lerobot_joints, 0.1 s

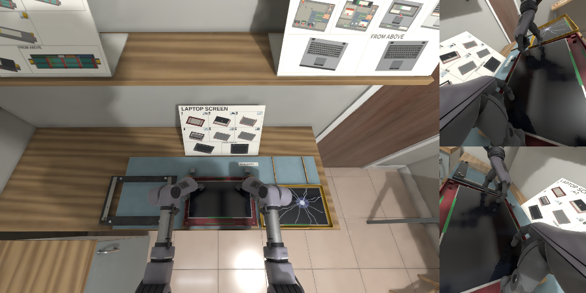R joints -6 -6 95 29 -68 -57, 387 -131 40, -4 8 -100, 63 77 4, 39, tips 15 9 116, 24 83 117, 5 43 74, -11 40 66, -27 38 59. L joints -6 -6 94 30 -68 -58, 387 129 37, -3 -10 -99, -63 77 -5, 38, tips 15 -10 115, 24 -83 117, 5 -43 74, -11 -40 66, -27 -38 59. Torso joints 675. Base. Head 0 64. Camera 222 0 917, 43 0 -90, 0 -100 0
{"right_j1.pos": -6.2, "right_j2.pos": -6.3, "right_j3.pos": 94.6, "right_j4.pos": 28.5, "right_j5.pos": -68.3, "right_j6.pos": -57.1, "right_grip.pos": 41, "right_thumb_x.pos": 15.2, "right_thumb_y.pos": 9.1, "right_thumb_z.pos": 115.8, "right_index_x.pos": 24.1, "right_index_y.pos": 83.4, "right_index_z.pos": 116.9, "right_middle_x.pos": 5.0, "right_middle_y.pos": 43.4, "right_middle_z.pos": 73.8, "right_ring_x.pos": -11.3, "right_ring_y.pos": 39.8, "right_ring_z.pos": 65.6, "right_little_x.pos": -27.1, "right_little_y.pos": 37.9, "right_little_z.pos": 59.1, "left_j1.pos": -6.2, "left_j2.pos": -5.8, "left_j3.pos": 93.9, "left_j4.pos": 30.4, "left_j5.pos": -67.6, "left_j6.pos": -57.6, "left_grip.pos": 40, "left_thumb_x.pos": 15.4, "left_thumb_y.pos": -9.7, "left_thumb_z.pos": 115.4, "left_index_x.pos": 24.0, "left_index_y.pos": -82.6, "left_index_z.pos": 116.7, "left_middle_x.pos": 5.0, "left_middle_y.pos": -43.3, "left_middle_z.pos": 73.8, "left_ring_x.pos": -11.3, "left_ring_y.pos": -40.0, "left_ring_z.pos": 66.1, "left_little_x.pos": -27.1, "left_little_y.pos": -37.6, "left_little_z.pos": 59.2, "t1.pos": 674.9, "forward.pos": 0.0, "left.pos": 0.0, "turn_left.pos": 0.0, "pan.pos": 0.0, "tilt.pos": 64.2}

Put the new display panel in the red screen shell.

{"right_j1.pos": -6.5, "right_j2.pos": -6.6, "right_j3.pos": 94.2, "right_j4.pos": 29.6, "right_j5.pos": -67.2, "right_j6.pos": -56.7, "right_grip.pos": 25, "right_thumb_x.pos": 24.4, "right_thumb_y.pos": 22.5, "right_thumb_z.pos": 112.4, "right_index_x.pos": 24.0, "right_index_y.pos": 83.6, "right_index_z.pos": 116.9, "right_middle_x.pos": 5.0, "right_middle_y.pos": 44.1, "right_middle_z.pos": 73.2, "right_ring_x.pos": -11.4, "right_ring_y.pos": 39.8, "right_ring_z.pos": 65.7, "right_little_x.pos": -27.5, "right_little_y.pos": 38.3, "right_little_z.pos": 59.0, "left_j1.pos": -6.6, "left_j2.pos": -7.1, "left_j3.pos": 94.2, "left_j4.pos": 28.9, "left_j5.pos": -67.1, "left_j6.pos": -56.8, "left_grip.pos": 24, "left_thumb_x.pos": 24.2, "left_thumb_y.pos": -21.8, "left_thumb_z.pos": 110.8, "left_index_x.pos": 24.2, "left_index_y.pos": -82.5, "left_index_z.pos": 116.8, "left_middle_x.pos": 5.0, "left_middle_y.pos": -44.0, "left_middle_z.pos": 73.2, "left_ring_x.pos": -11.5, "left_ring_y.pos": -40.0, "left_ring_z.pos": 65.5, "left_little_x.pos": -27.3, "left_little_y.pos": -37.4, "left_little_z.pos": 58.8, "t1.pos": 675.0, "forward.pos": 0.0, "left.pos": -0.1, "turn_left.pos": 0.0, "pan.pos": 0.1, "tilt.pos": 64.3}
